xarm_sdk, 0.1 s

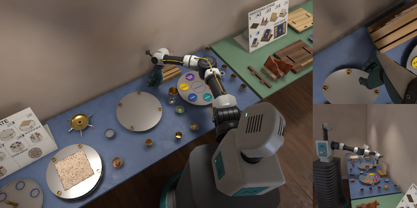R 336 -641 90, 55 66 -52, -33 -40 -85, 23, tips 15 27 125, 21 66 125, 4 66 125, -12 66 122, -28 68 109. Base. Camera 352 236 1268, -4 -52 -85, -100 5 2
arm.set_servo_cartesian([336.0, -640.6, 90.0, -121.3, -0.1, -39.7])
arm.set_gripper_position(208)
arm.move_thumb(15.1, 27.5, 124.7)
arm.move_index(20.7, 65.7, 124.9)
arm.move_middle(4.0, 66.2, 125.0)
arm.move_ring(-12.5, 66.4, 121.7)
arm.move_little(-28.0, 68.1, 108.9)
base.move(0.0, 0.0, 0.0)

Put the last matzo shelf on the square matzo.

arm.set_servo_cartesian([335.6, -639.9, 85.5, -121.2, 0.0, -39.8])
arm.set_gripper_position(207)
arm.move_thumb(15.2, 27.6, 123.9)
arm.move_index(20.7, 65.9, 124.9)
arm.move_middle(4.1, 66.4, 125.1)
arm.move_ring(-12.5, 66.3, 121.8)
arm.move_little(-28.0, 67.9, 108.9)
base.move(0.0, -0.1, 0.0)
